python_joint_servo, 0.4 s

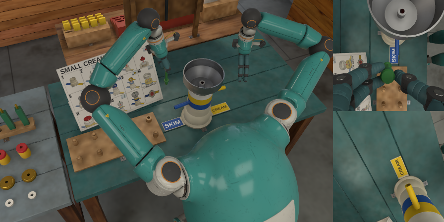R joints 122 97 -67 118 117 -104 -98, 395 -307 244, 0 -1 -100, -87 49 0, 126, tips 0 -99 128, 12 98 131, -12 97 132. L joints 132 51 -57 87 -61 103 -113, 451 20 341, -5 -26 -97, -98 17 1, 11, tips 0 15 145, 12 -14 147, -12 -12 147. Torso joints 394. Base. Camera -264 448 1174, 51 -31 -80, -50 -87 2
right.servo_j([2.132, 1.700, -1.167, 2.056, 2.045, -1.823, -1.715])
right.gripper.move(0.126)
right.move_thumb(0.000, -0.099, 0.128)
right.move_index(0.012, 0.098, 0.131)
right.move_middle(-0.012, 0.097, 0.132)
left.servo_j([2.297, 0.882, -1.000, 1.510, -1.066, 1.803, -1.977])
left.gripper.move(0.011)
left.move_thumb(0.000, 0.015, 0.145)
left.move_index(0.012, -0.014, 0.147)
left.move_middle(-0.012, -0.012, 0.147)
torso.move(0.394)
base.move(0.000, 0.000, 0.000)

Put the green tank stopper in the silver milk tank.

right.servo_j([2.136, 1.701, -1.165, 2.055, 2.047, -1.826, -1.715])
right.move_index(0.012, 0.098, 0.132)
right.move_middle(-0.012, 0.099, 0.131)
left.servo_j([2.541, 0.712, -1.081, 1.235, -0.975, 1.858, -1.968])
left.gripper.move(0.000)
left.move_thumb(0.000, 0.006, 0.142)
left.move_index(0.012, -0.008, 0.144)
left.move_middle(-0.012, -0.006, 0.144)
torso.move(0.392)
